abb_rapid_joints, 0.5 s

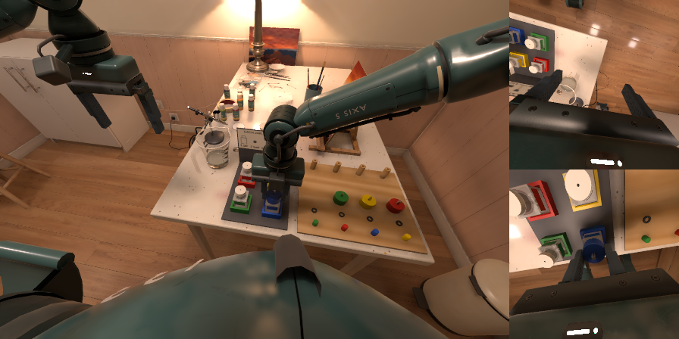R joints 113 6 -124 101 -69 57 80, 391 8 86, -1 0 -100, 2 -100 0, 38. L joints 112 68 -90 112 106 -106 46, 389 314 271, 0 0 -100, 0 100 0, 110. Torso joints 296. Base. Camera 107 13 492, 66 11 -74, 16 -99 0
T_ROB_R: MoveAbsJ [112.8,5.7,-123.8,100.7,-68.8,57.0,80.3], vmax, fine, tool0;
T_ROB_R: g_MoveTo 37.7;
T_ROB_L: MoveAbsJ [111.7,67.6,-89.6,111.5,105.7,-105.8,46.2], vmax, fine, tool0;
T_ROB_L: g_MoveTo 110.0;
Set_torso [295.6];
Set_base [0.0,0.0,0.0];

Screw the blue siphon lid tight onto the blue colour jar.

T_ROB_R: MoveAbsJ [119.6,0.5,-131.9,101.2,-59.9,48.2,141.6], vmax, fine, tool0;
T_ROB_R: g_MoveTo 30.1;
T_ROB_L: MoveAbsJ [111.7,67.5,-89.6,111.5,105.7,-105.8,46.2], vmax, fine, tool0;
Set_base [0.0,-0.2,0.0];
